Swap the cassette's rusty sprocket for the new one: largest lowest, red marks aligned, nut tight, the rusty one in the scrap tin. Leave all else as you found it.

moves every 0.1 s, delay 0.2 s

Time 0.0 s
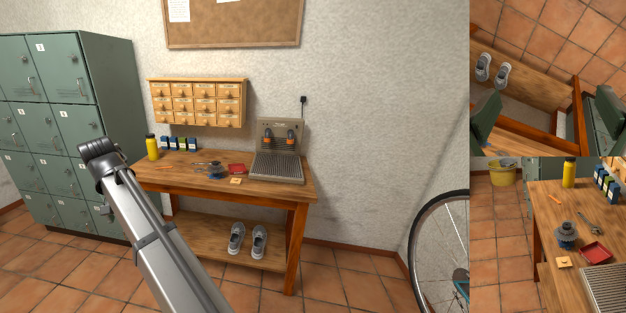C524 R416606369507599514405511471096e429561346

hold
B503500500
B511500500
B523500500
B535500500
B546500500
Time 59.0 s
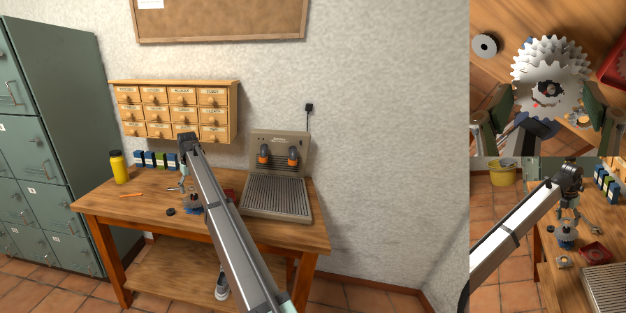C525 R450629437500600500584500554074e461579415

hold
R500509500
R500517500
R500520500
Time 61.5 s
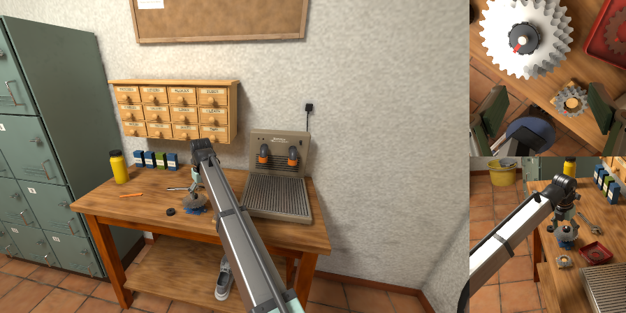C525 R466630426495599513584497554084e475581399

R547516467511500504500
R531512477508500502500
R517507488504500501500
hold
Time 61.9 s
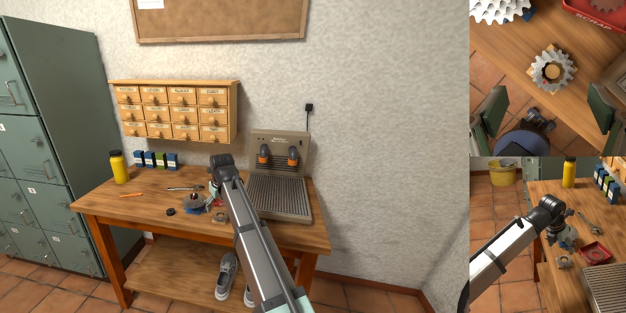C525 R483635414490596527585494553084e495588378

hold
hold
hold
R498505505495500498495
R495511510490500497500
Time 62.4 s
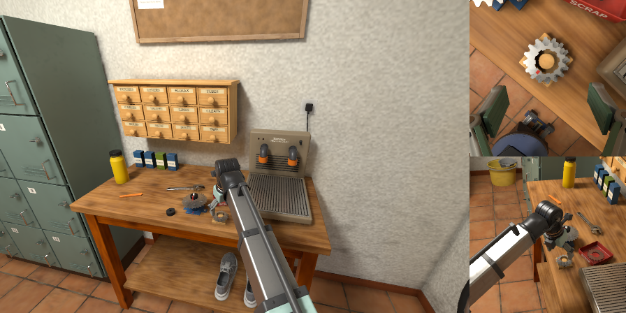C525 R486636412490595529585493553084e499590373

R493517516484500495500
R492521517482500494500
R493522515481500493500
R494523512483500494500
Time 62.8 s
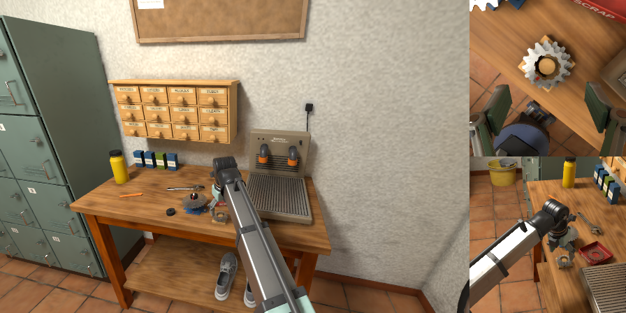C525 R484639415493598518584496553079e497591380

R497520507488500496500
R499518503
R500516501
R500515500
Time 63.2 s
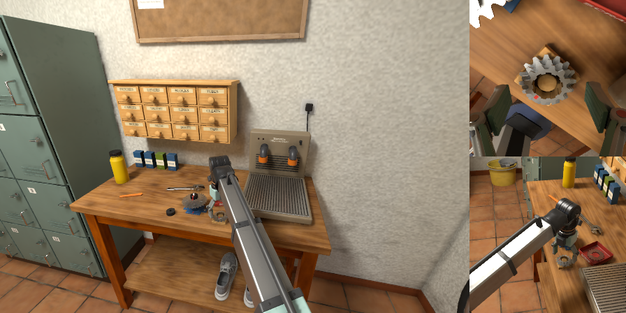C525 R483646419499600502584500554079e491595395

R500511500
R500506500
hold
hold
